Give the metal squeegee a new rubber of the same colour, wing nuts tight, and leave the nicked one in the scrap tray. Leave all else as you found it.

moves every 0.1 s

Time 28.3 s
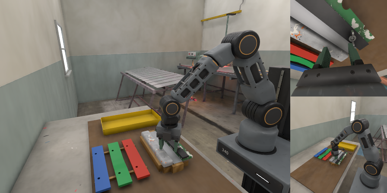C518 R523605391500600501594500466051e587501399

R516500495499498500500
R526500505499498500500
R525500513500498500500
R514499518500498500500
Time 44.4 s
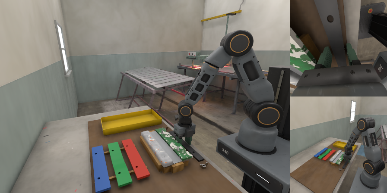C518 R546621421500600500593500536043e591499411

R500493500
R500485500
R499475499
R496468498500500500520
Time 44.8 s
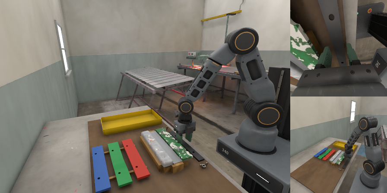C518 R546614421500600500593500535043e596497410

R488469495
R479476492
R470486490
R467494488
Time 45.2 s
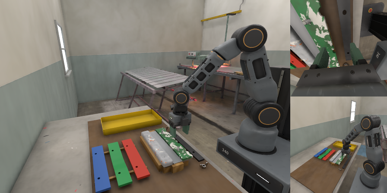C518 R538604418500600500593500536063e599496408

R473498490
R483499493
R492500497
hold
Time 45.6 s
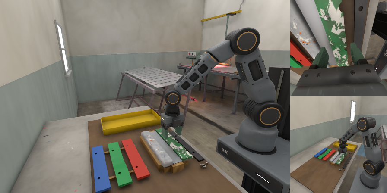C518 R529603415500600500593500536063e593498407

R499500500
hold
R501500499
R503501495
R504501489
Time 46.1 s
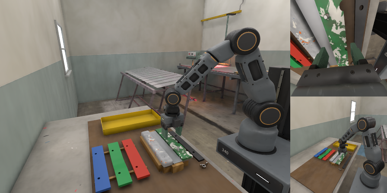C518 R530603414500600500593500536063e593498407

R507503480
R511505472
R512506470
R511507472
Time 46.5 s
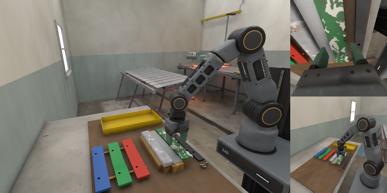C518 R533605405500600500593500536063e595497404

R507509480
R504511488
R502512495
R501512499
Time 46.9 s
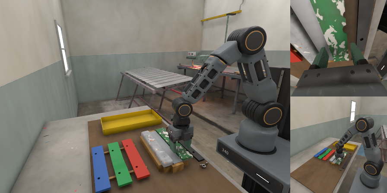C518 R536609397500600500593500536063e593498401

R501509500
R500505500
R500502500
hold
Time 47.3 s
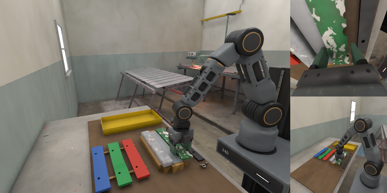C518 R536612397500600500593500536063e591499401

hold
hold
R500500500500500500497
R500500500500500500496
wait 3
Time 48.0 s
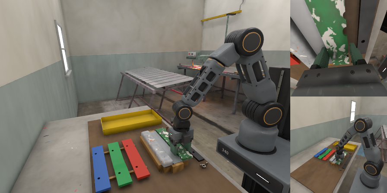C518 R536613397500600500593500536059e591499401

R500500500500500500497
hold
R499500500500500500497
hold
